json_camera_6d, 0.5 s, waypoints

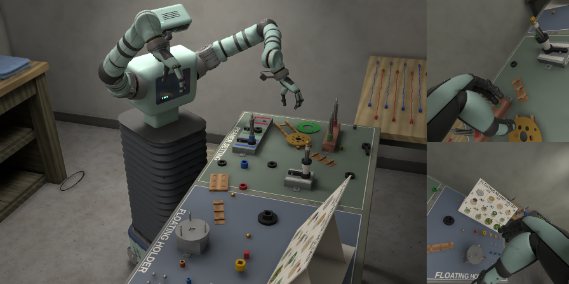R -126 -181 1532, 3 87 49, 65 35 -67, 81, tips 13 -10 103, 18 89 104, 3 90 105. L 315 -152 1991, 2 87 49, -84 -25 48, 38, tips 13 -14 104, 20 -65 105, 5 -65 105. Base. Camera 1952, -3 -87 -49
{"right": {"position": [-0.126, -0.181, 1.532], "rotation": [0.760, -0.337, 0.555, 0.649, 0.355, -0.673], "gripper": 0.081, "thumb": [0.013, -0.010, 0.103], "index": [0.018, 0.089, 0.104], "middle": [0.003, 0.090, 0.105]}, "left": {"position": [0.315, -0.152, 1.991], "rotation": [-0.543, 0.425, -0.724, -0.839, -0.250, 0.483], "gripper": 0.038, "thumb": [0.013, -0.014, 0.104], "index": [0.020, -0.065, 0.105], "middle": [0.005, -0.065, 0.105]}, "base": [0.000, 0.000, 0.000]}

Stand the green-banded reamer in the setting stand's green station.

{"right": {"position": [-0.125, -0.181, 1.532], "rotation": [0.760, -0.338, 0.555, 0.649, 0.356, -0.673], "gripper": 0.081, "thumb": [0.013, -0.010, 0.103], "index": [0.018, 0.089, 0.104], "middle": [0.003, 0.090, 0.105]}, "left": {"position": [0.490, -0.145, 1.988], "rotation": [-0.304, 0.474, -0.826, -0.952, -0.124, 0.279], "gripper": 0.038, "thumb": [0.013, -0.014, 0.105], "index": [0.020, -0.065, 0.105], "middle": [0.005, -0.064, 0.105]}, "base": [0.000, 0.000, 0.000]}
